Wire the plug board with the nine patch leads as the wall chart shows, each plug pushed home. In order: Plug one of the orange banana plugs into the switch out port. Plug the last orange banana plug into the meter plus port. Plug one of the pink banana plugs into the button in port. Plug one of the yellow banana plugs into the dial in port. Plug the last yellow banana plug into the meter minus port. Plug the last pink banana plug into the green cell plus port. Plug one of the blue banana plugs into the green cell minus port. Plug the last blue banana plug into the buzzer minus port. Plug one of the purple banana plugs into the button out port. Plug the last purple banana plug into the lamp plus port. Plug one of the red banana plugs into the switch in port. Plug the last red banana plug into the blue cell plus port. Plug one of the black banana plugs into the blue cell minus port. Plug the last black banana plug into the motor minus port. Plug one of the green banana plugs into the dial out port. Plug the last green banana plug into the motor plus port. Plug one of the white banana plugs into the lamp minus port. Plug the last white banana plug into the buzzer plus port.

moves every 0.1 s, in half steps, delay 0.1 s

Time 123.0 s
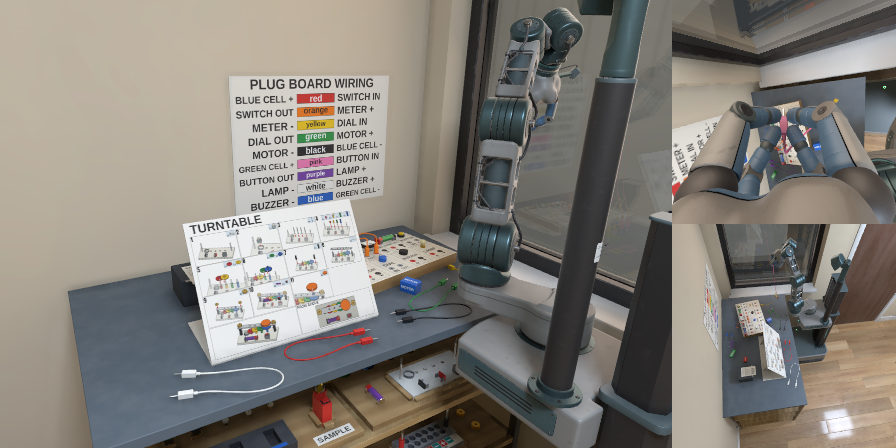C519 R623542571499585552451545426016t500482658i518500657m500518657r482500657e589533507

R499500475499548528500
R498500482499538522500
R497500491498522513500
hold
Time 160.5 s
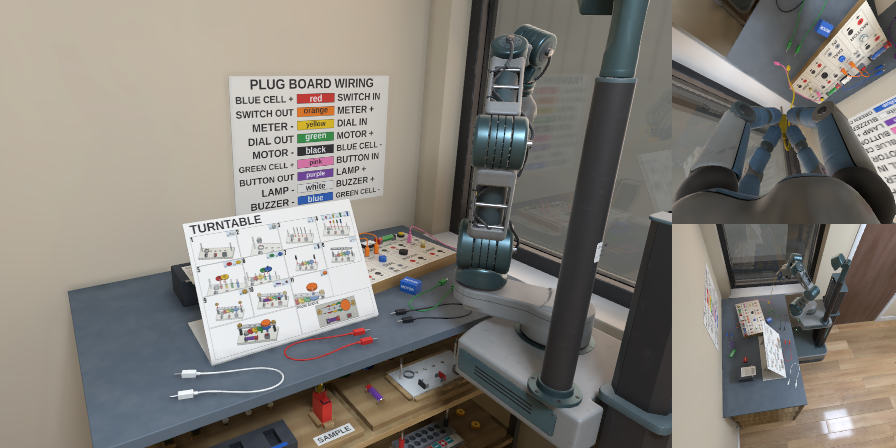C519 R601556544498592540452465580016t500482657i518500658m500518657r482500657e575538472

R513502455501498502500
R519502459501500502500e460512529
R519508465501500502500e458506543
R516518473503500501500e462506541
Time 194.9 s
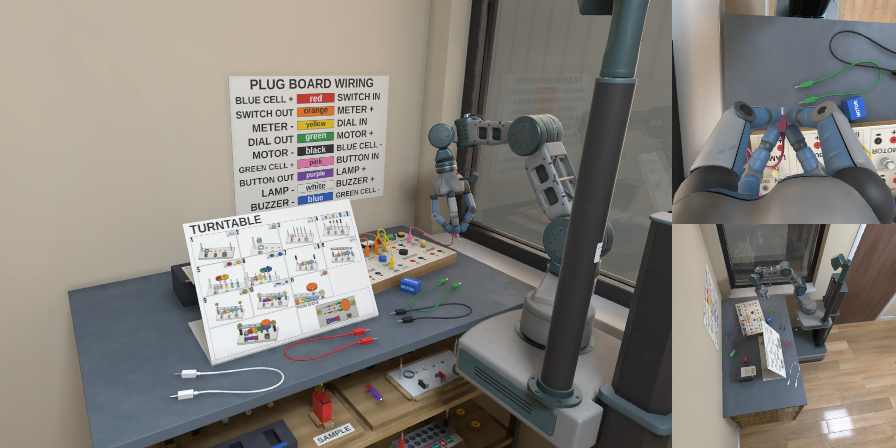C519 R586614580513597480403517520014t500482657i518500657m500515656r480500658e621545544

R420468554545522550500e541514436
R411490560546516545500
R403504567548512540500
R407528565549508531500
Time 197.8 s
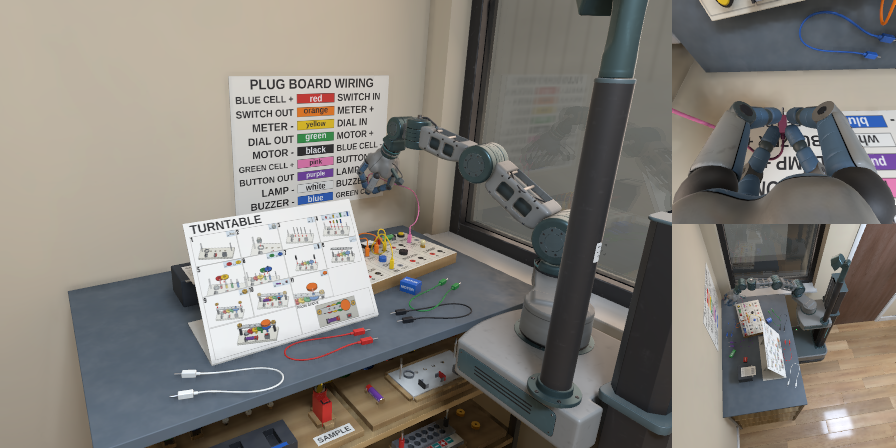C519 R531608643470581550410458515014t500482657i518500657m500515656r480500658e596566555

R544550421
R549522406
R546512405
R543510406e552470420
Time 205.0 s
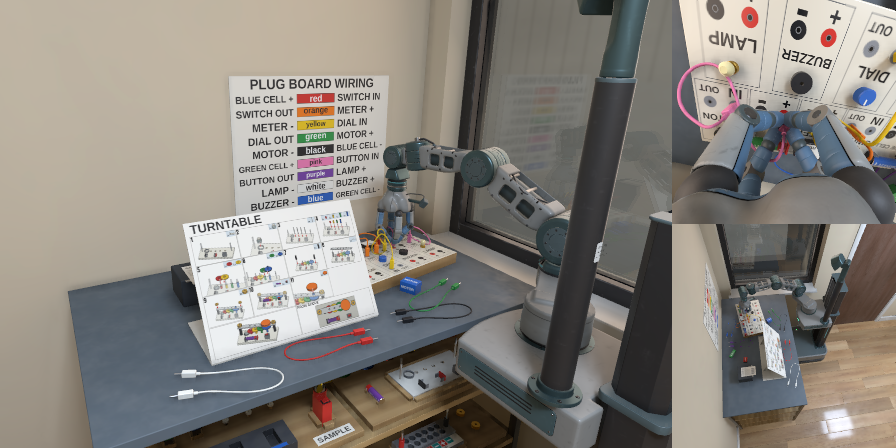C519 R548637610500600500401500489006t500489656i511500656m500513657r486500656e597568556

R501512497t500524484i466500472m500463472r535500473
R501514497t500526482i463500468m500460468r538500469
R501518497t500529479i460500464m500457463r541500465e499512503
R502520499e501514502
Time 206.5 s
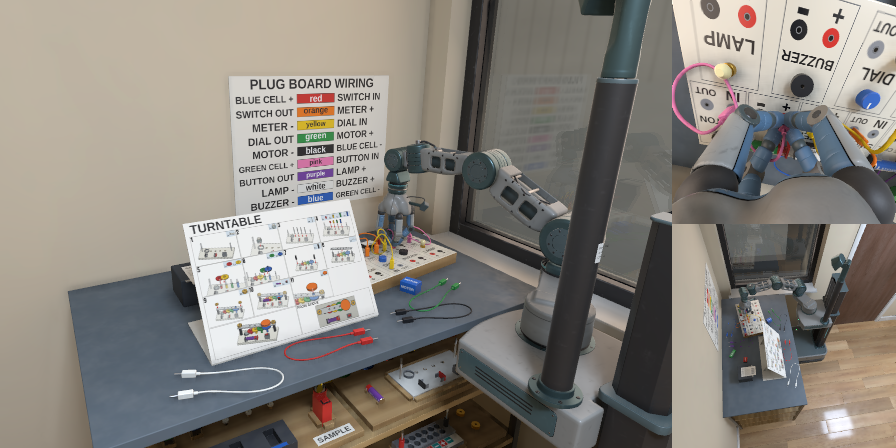C519 R549639609499600501401499489005t500489656i510500656m500513656r486500656e598569556

R499516498t500525482i464500469m500461469r537500470
R499512498t500511492i481500485m500478485r521500486
R499510498t500493499i505500498m500502498r498500498
R499506498t500487501i514500501m500511501r489500501
R499504498t500486503i515500502m500513502r488500502
R500498500i513500503m500512503r488500503
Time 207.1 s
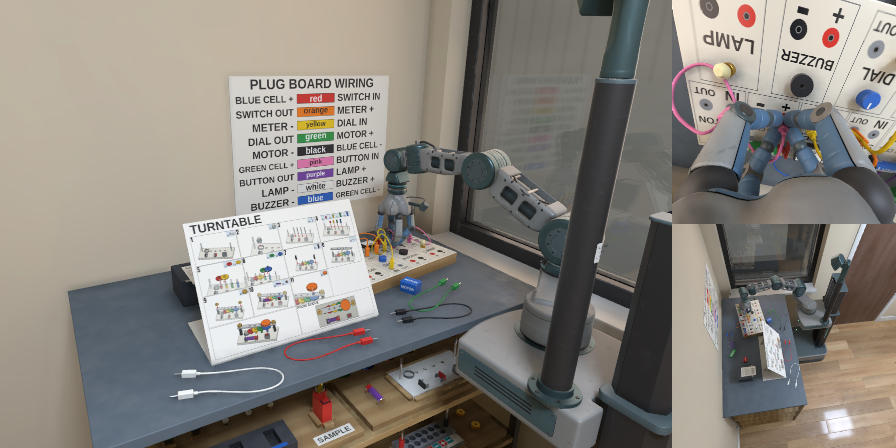C519 R548640609500600500401500489013t500483655i515500655m500516655r483500655e598569556

Rt500497501i505500501m500505501r491500502
Ri500500501m500501500r494500502
R501498502t500501500i499500500m500499500
R501494502t500501500i499500500
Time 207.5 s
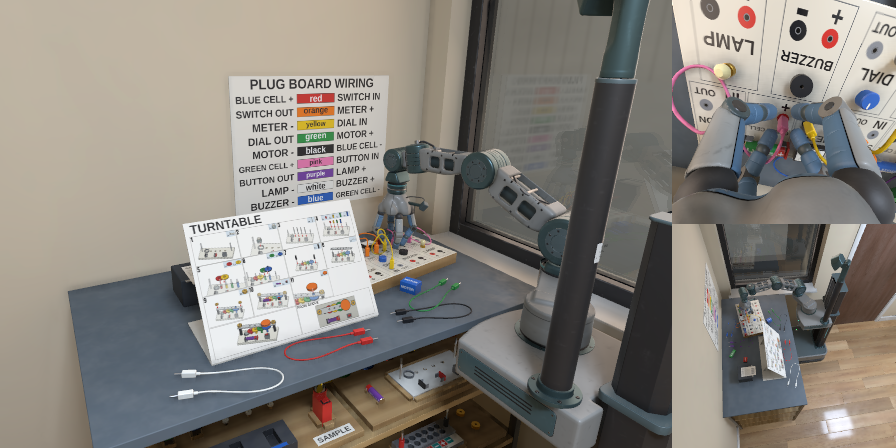C519 R549639609500600500401500489033t500474658i526500657m500526658r473500658e597569556

R500486500r499500501
R500478500
R500458500r501500500
R501434502
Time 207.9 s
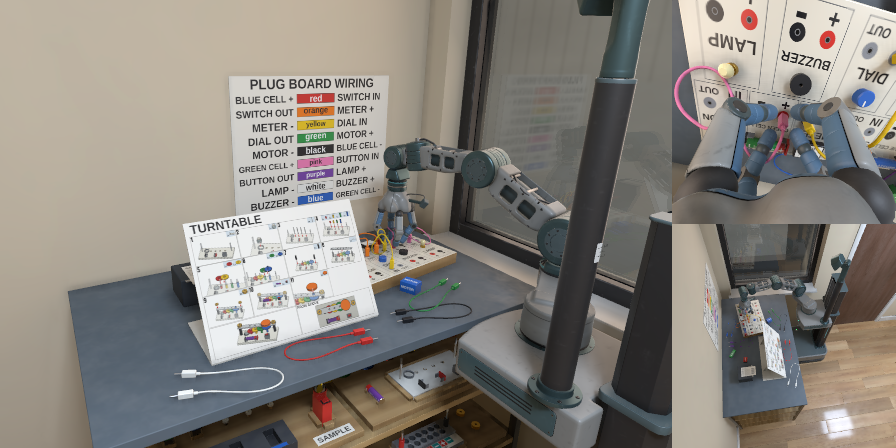C519 R549637609500600500401500489031t500475658i525500657m500525658r472500658e597568556

R500404500r501500500
R500386500r502500499
R498378501e477446495
R499386498r502500499e475444494
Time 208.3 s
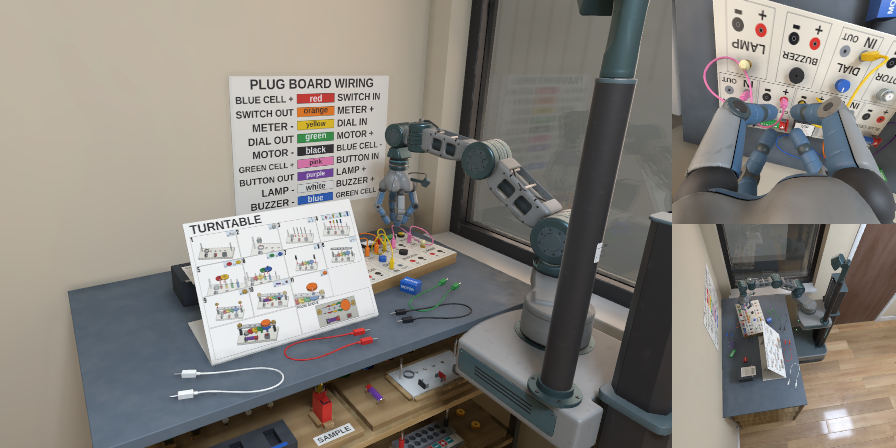C519 R549618609500600500401500489031t500475658i525500657m500525658r473500658e597561556

R497414497e478464497
R500446500e484488502
R503474501e491498503
hold
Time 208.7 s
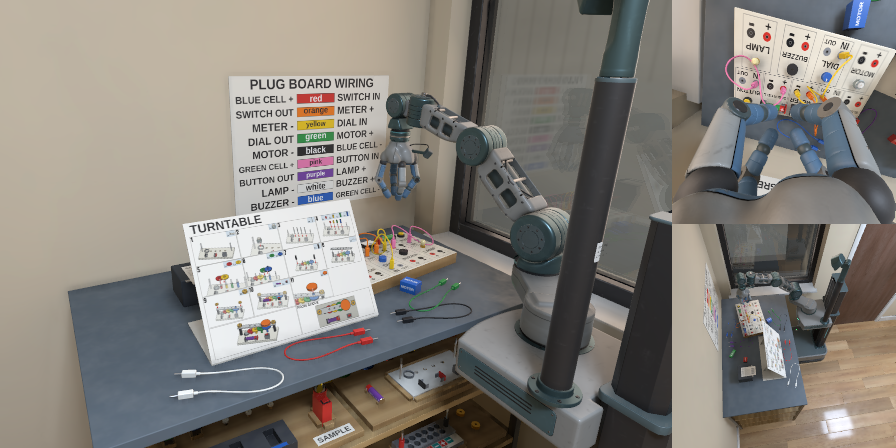C519 R548599609500600500401500489031t500475658i525500657m500525658r475500657e592554555

hold
hold
hold
R500500500
R494498506506504506500t500499500i501500500m500501500r499500500
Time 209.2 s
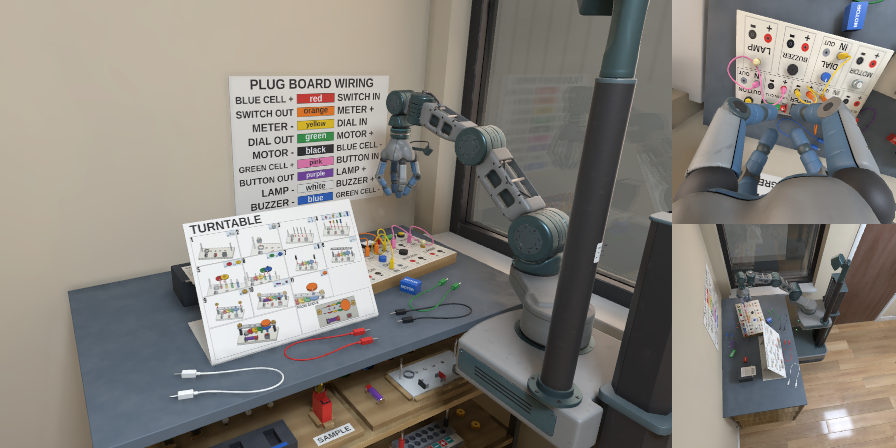C519 R549598609500600500401500489031t500475658i525500657m500525658r475500657e592554555

R481498519516514515500
R472498527524524525500
R462498531527532533500t500499500e548484479
R460500529526536537500e550472467
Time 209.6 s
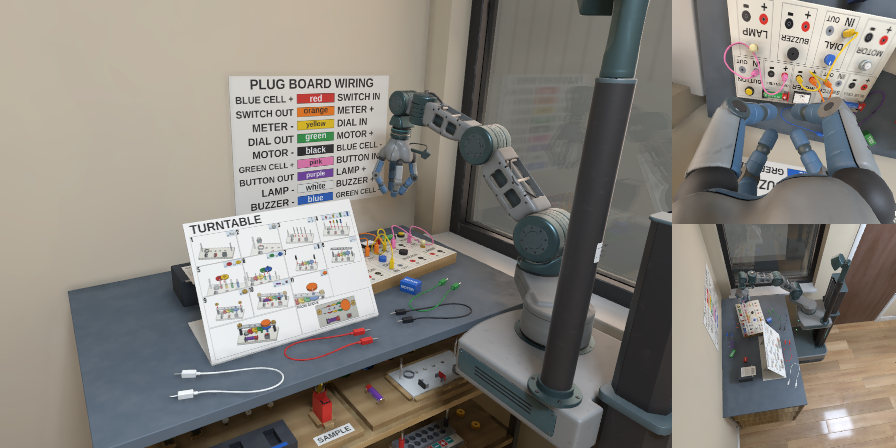C519 R545598613491599510400491498032t500474658i526500658m500526658r474500657e595553553

R446502522516546545500
R431508514502560552500
R417512506483568559500
R410516498469570562500
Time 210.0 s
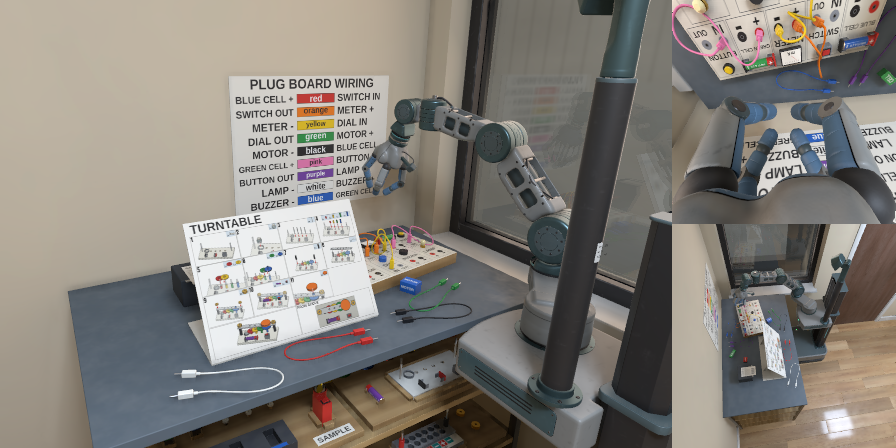C519 R533598619469591529412461528033t500474658i526500658m500526658r474500657e603550548

R409518495457570564500
R411520494450570563500
R413528493443566559500
R414534493435562555500
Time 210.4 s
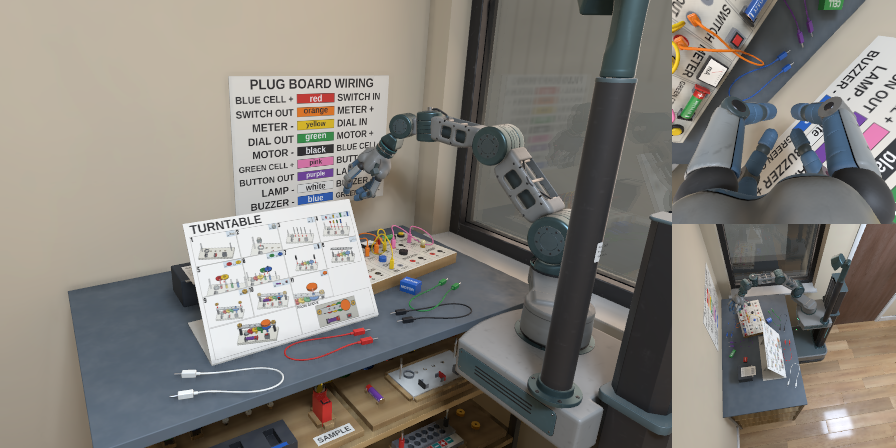C519 R514602618446580527461448576033t500474658i526500658m500526658r474500657e601553551

R421544494425558551500
R429554498416554543500
R434568498411550536500e456566561
R436586500408546529500
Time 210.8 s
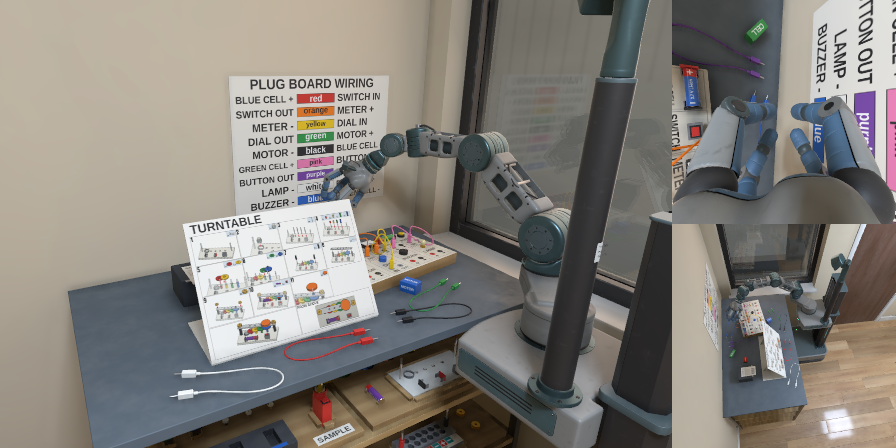C519 R497610616429569516513491599033t500474658i526500658m500526658r474500657e594559559

R448600497416536522500
R461606499435524513500
R477594500458514507500
R490572502480508503500
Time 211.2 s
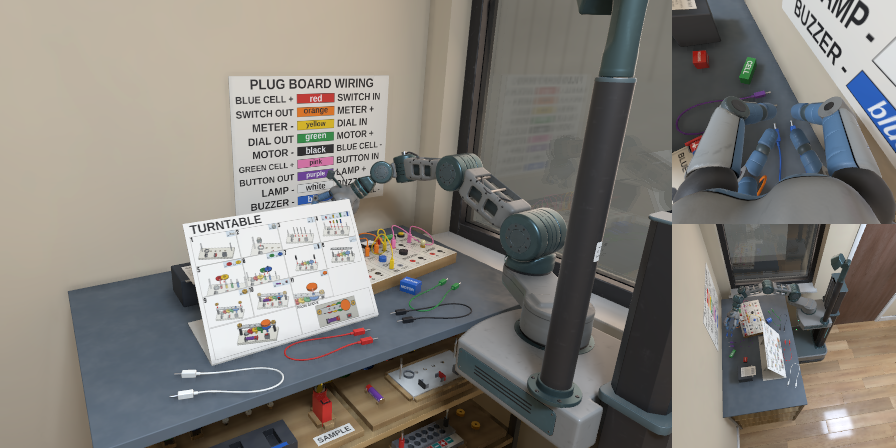C519 R485629616421561497536549580033t500474658i526500658m500526658r474500657e583576570

R497544499
R502518499500500500500
R500504500
hold
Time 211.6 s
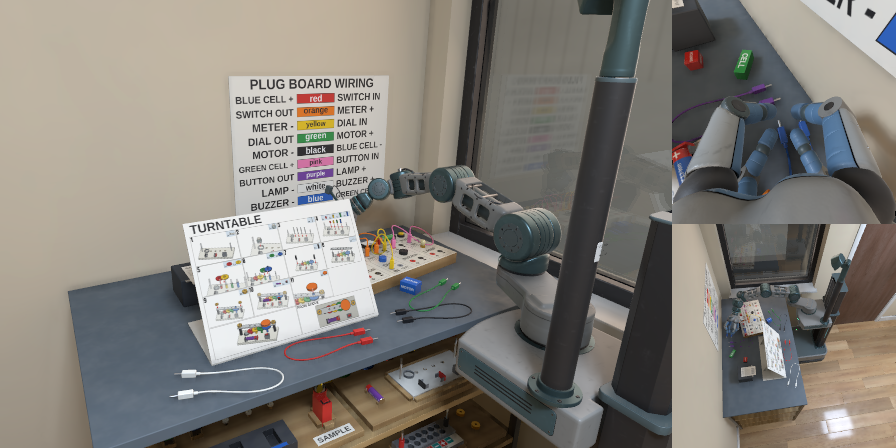C519 R484640616420560495538557573033t500474658i526500658m500526658r474500657e581583573

hold
R499516498500496500500
R497532499500492500500
R498538501
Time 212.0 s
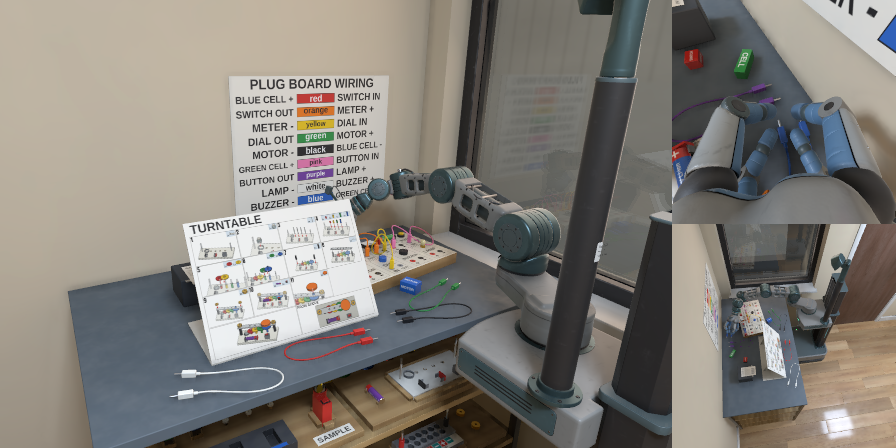C519 R484640616420560494537556574033t500474658i526500658m500526658r474500657e580585573

R500530500500496500500
R502516499
hold
hold
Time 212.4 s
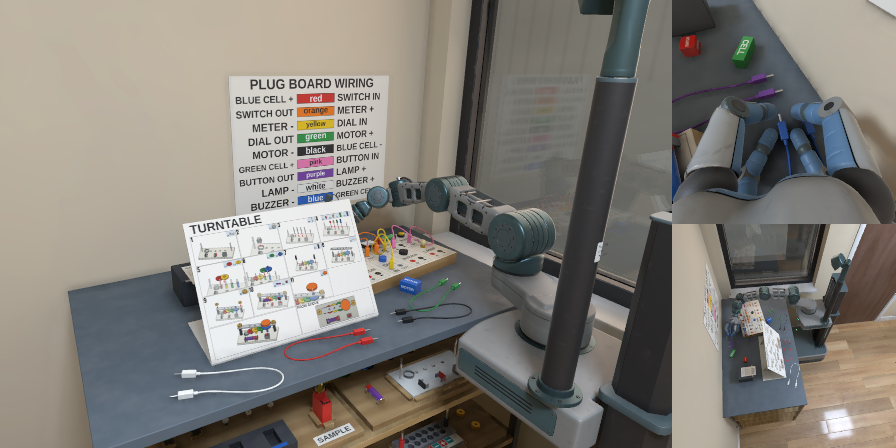C519 R484647615421560491534557575033t500474658i526500658m500526658r474500657e579591574

Rm500501500
hold
R500502500r499500500
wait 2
R500504500t500502499i496500499m500497499r502500499
R500506500t500507497i490500496m500491496r509500496
Rt500511495i483500492m500484493r516500493
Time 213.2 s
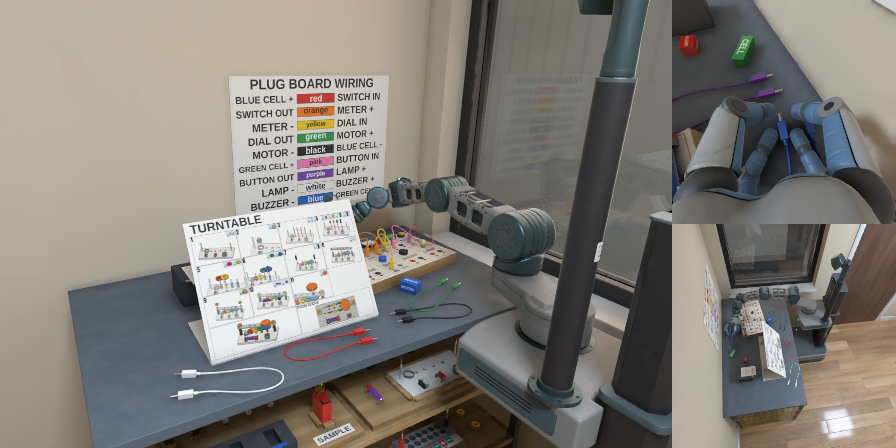C519 R484647615421560491534556575032t500474657i526500657m500525657r475500657e579591574

Rt500512495i481500491m500482492r518500492
Ri488500494m500487494r513500494
Rt500492504i513500506m500508504r493500504
Rt500496505i507500505m500492500r508500500
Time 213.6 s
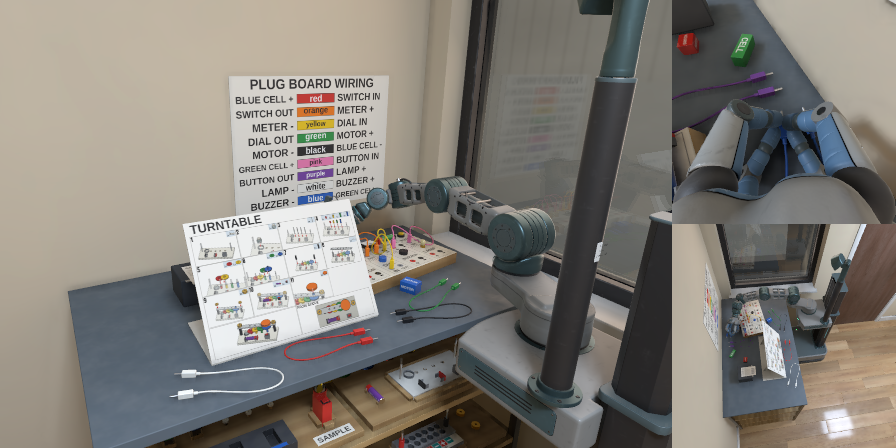C519 R484648615421560491534557575013t500486652i508500650m500518654r482500654e579591574

Ri506500505m500485493r515500493
Ri501500503r516500493
Rm500486493r513500493
Rm500487494r512500494
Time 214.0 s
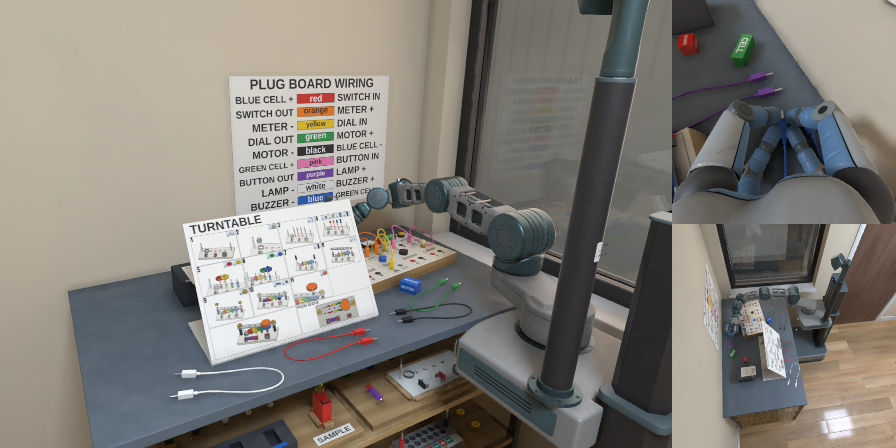C519 R484648615421560491534557575017t500482657i516500656m500518656r482500656e579591574

Ri501500501
hold
hold
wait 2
R502496499t500493500i507500499m500509501r491500501
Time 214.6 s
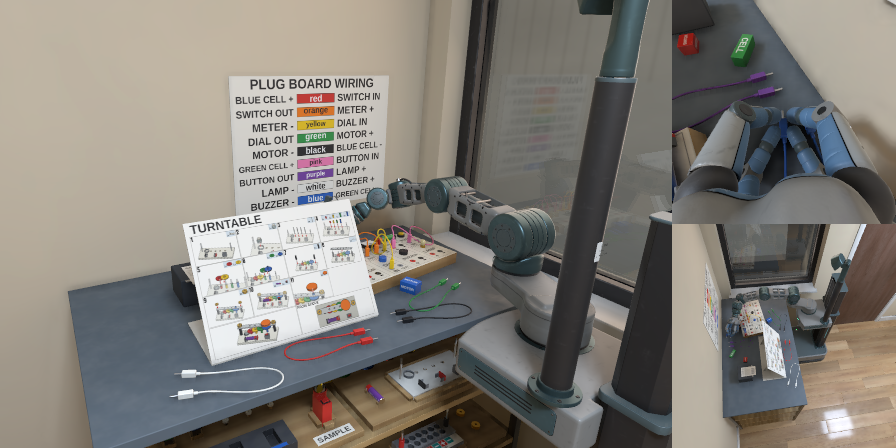C519 R484648615421560491534557575017t500482657i518500658m500518656r482500656e579591574

R502494499i507500500m500510502r490500502
R501494502t500494500m500511502r490500502
R501496502i503500500m500505501r495500501
R500496500m500501500r499500500
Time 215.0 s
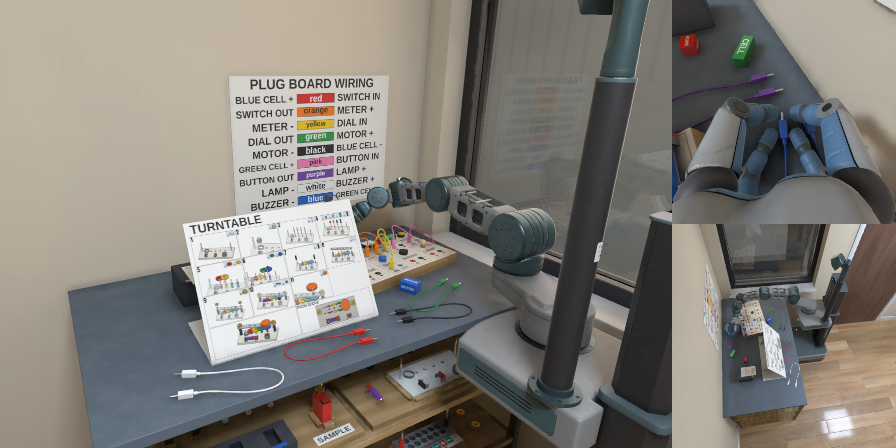C519 R484647615421560491534556575031t500476657i524500657m500526658r474500658e579591574

R500496500
R500488500m500499500r502500500
R500480500m500498500
R500472500e504492499
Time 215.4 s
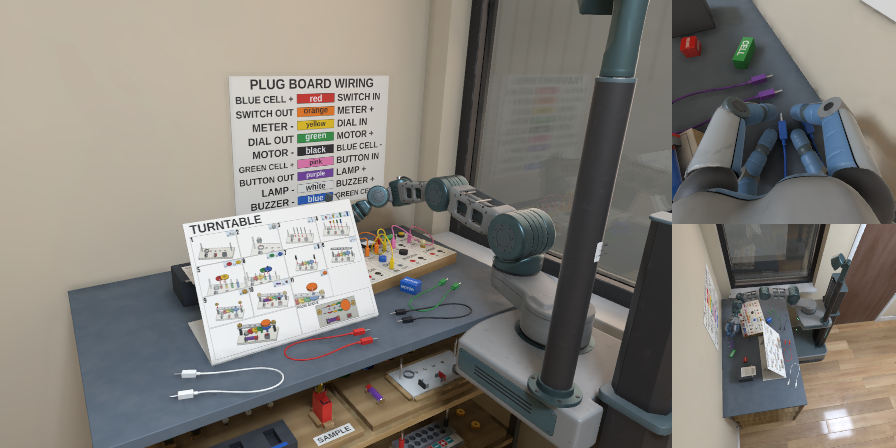C519 R484646616421560491534557575033t500475657i525500657m500527658r473500658e579590574

R500470500e504492499
R500480500
hold
hold
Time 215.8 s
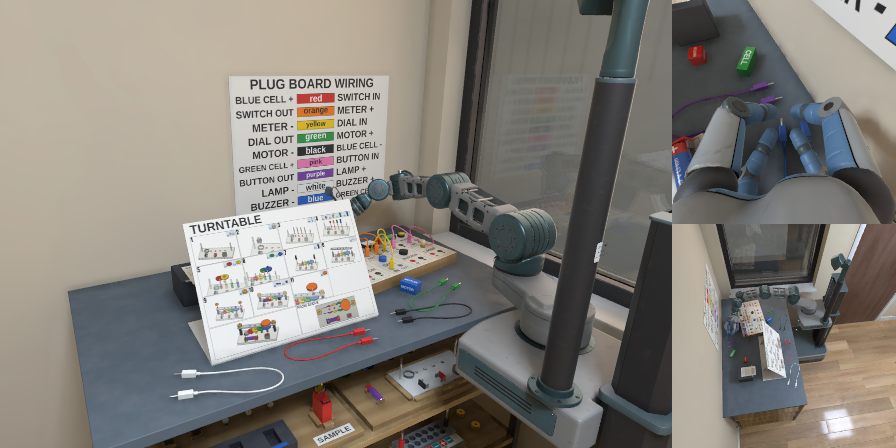C519 R484641616421560491534556575031t500475657i525500657m500525658r474500658e579588574

hold
R504516499i499500500m500498499r502500499
R506532498m500499500r501500500
R504536501
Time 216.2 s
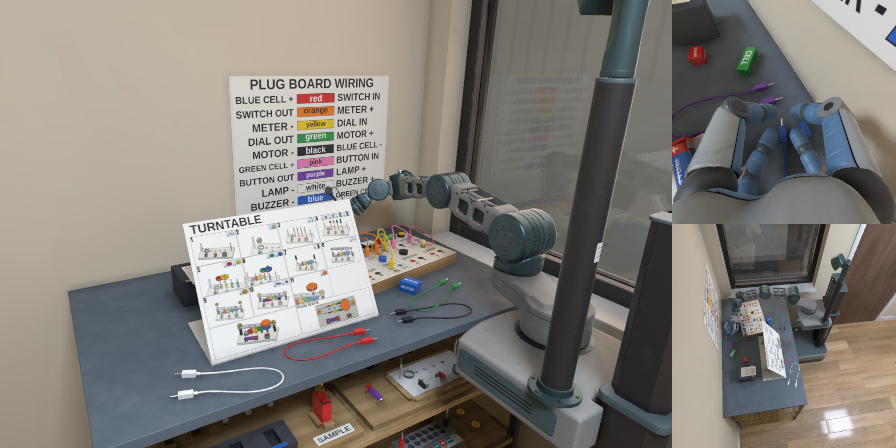C519 R484641616421560491534556575031t500475657i525500657m500525658r475500658e579588574

R500528500
R500516500
hold
hold
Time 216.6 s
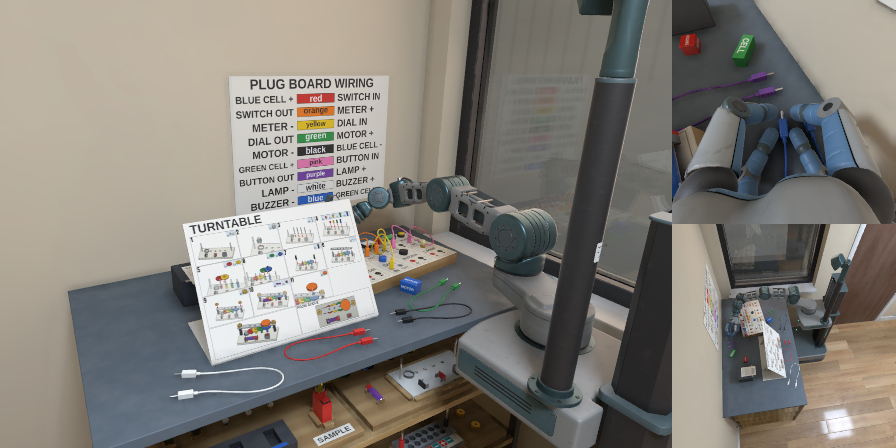C519 R485647615421560491534557575030t500475657i524500657m500524658r476500657e580591574

R500502500t500507500i494500500m500488498r511500498
Rm500487496r513500496
Rm500489497r511500497
hold
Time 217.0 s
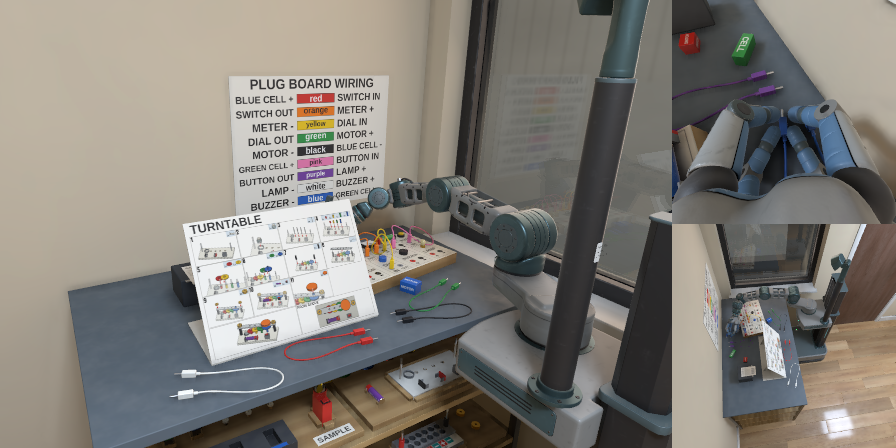C519 R485648615421560491534557575019t500481657i520500657m500519657r481500657e580591574

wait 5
Rm500484492r516500492
Rm500483491r517500491
hold
hold
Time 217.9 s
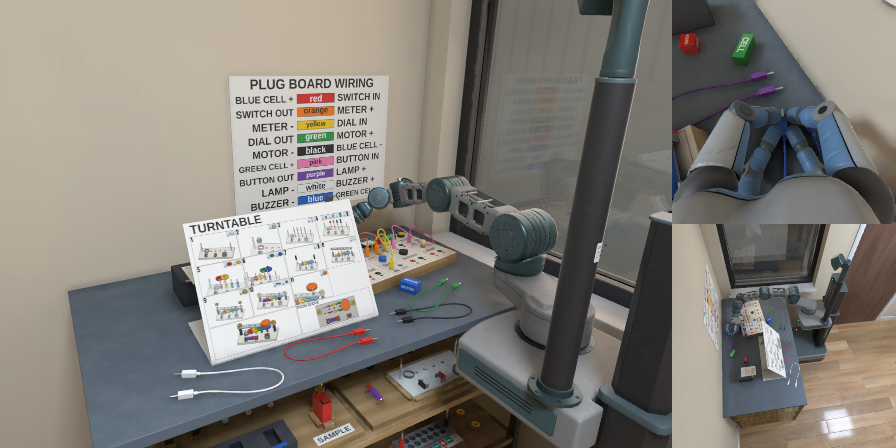C519 R485648615421560491534557575017t500482657i518500657m500518657r482500657e580591574

Rr516500492
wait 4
R500474500
R498444501503500501500
R489412500510502503500
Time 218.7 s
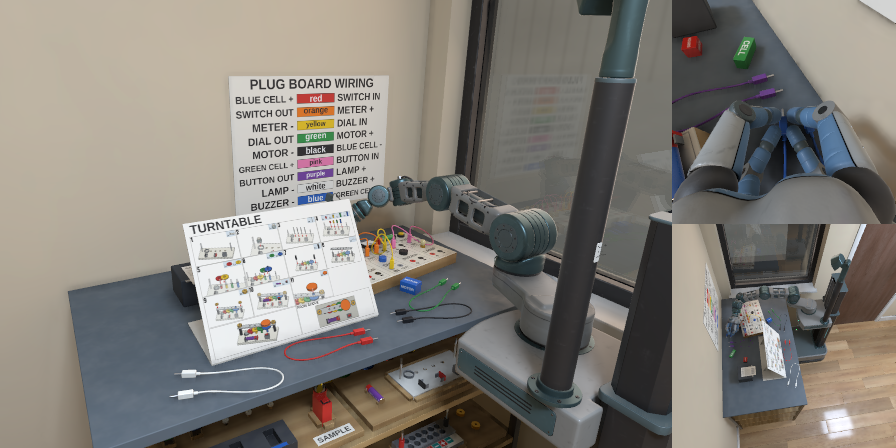C519 R485644616420560491534556575017t500482657i518500657m500518657r482500657e580590574

R480392497518502504500e509430473
R471378496525502504500e505430466
R470372498529504504500e505432460
R471370498530504506500
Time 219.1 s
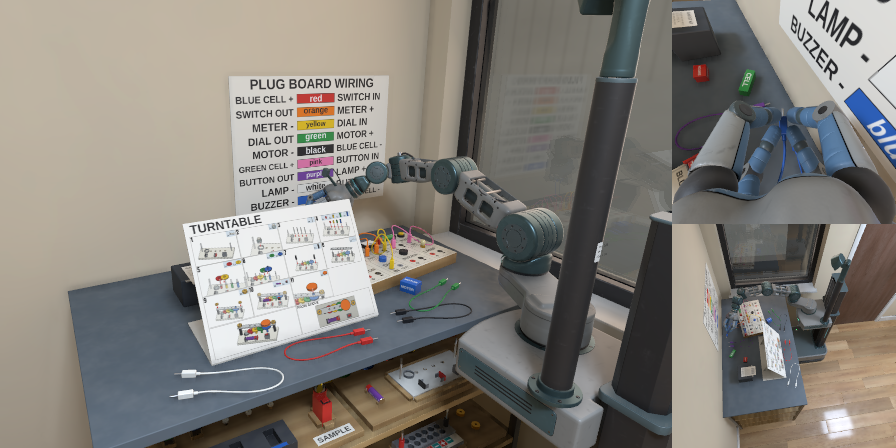C519 R480621615419558501534546582017t500482657i518500657m500518657r482500657e581576570

R477368495532504507500
R482370498532504506500
R484368497532504506500
R485368495530504506500e502462465
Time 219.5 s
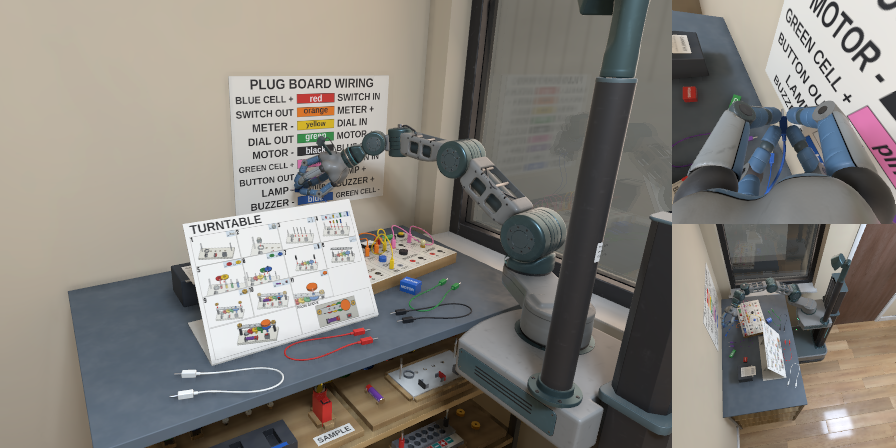C519 R475593615417553516534528590017t500482657i518500657m500518657r482500657e582563561

R487368494532504506500
R492368496531504504500
R495368493531504504500
R510368488531506504500
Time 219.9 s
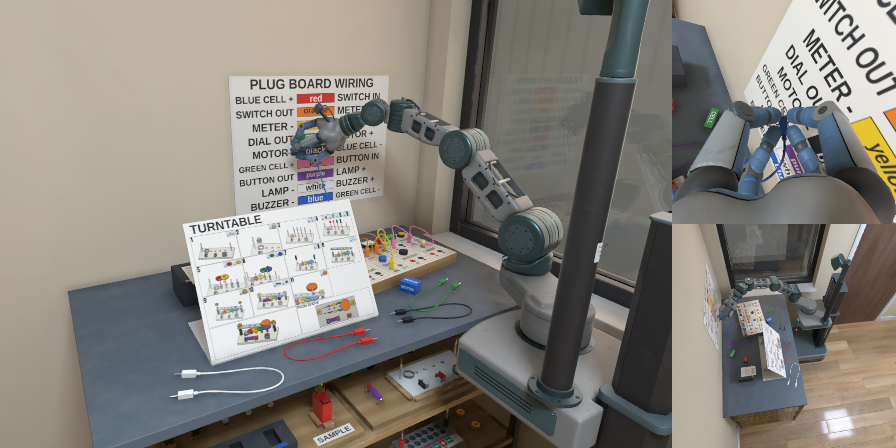C519 R473565614415545529536508593017t500482657i518500657m500518657r482500657e582555554

R530368483533506503500
R544374480537504497500e523466464
R548384479543502489500
R554402474546500481500
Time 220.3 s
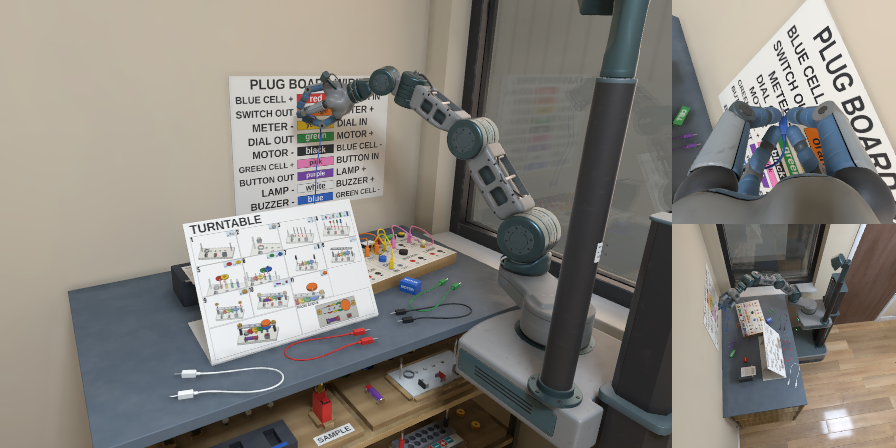C519 R480538611417536542539484591017t500482657i518500657m500518657r482500657e584548546

R564416466546498475500
R584434461542500470500
R600450458540500469500
R610470452533502469500
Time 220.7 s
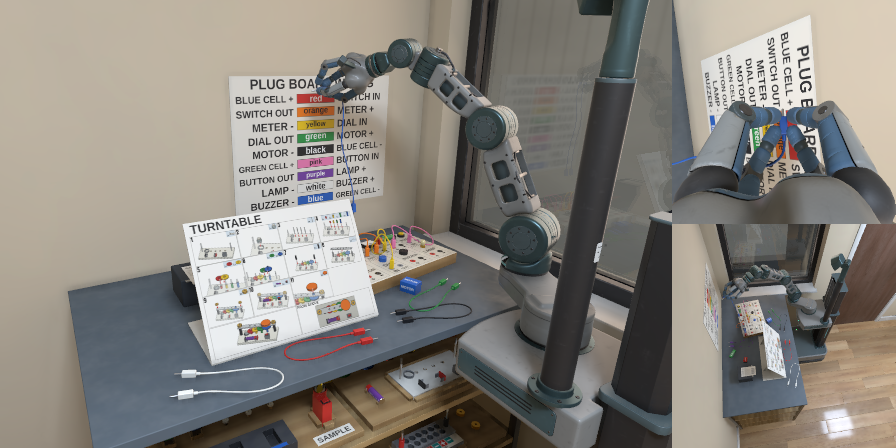C519 R495522604423535553532449580017t500482657i518500657m500518657r482500657e592540536

R616484450526502472500
R615494448521504471500
R618500449520504472500
R618502445517504470500
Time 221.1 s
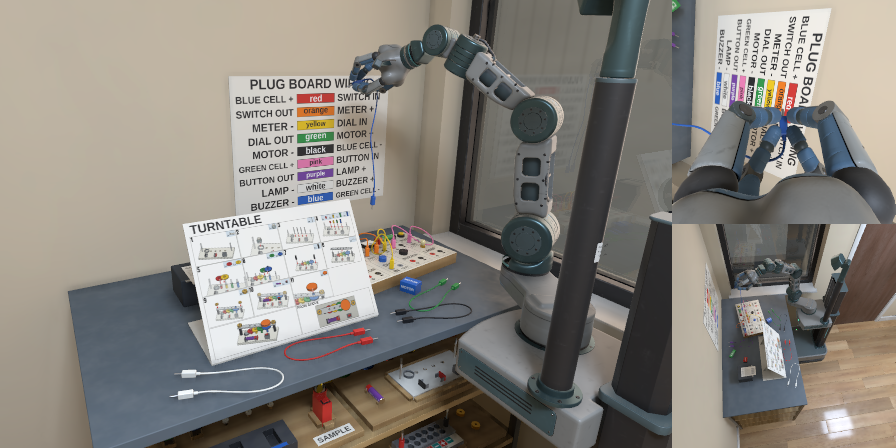C519 R520518594431538561521429568017t500482657i518500657m500518657r482500657e611533521

R620502444517504470500
R618502445517504470500
R618502445517504470500
R618502445516504469500
